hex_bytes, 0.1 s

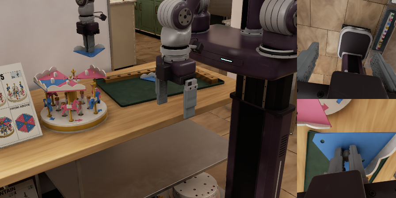R -275 412 1526, 0 100 1, -81 0 59, 13. L 58 359 784, 0 100 0, -58 0 81, 94. Base. Camera 1466, -1 40 92, 100 2 0

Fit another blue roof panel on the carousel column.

96A7E580980C7FE86FED8800800800800800800000800800800
